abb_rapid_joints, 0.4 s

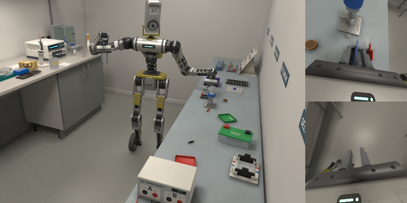R joints 71 56 -41 109 -99 100 18, 476 -254 314, 39 20 -90, 45 -89 0, 24. L joints -31 16 72 102 -102 81 -62, 197 560 53, 74 -6 -67, -8 -100 0, 30. Torso joints 469. Base. Camera 2216 550 833, -89 -21 -41, -24 97 3
T_ROB_R: MoveAbsJ [70.8,55.8,-40.8,109.3,-99.4,100.0,18.2], vmax, fine, tool0;
T_ROB_R: g_MoveTo 24.0;
T_ROB_L: MoveAbsJ [-31.2,15.9,72.3,102.4,-101.9,81.2,-62.0], vmax, fine, tool0;
T_ROB_L: g_MoveTo 30.0;
Set_torso [468.7];
Set_base [0.0,0.0,0.0];

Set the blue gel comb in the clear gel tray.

T_ROB_L: MoveAbsJ [-30.7,15.9,71.5,101.9,-102.6,80.5,-62.2], vmax, fine, tool0;
Set_base [0.1,0.0,0.0];
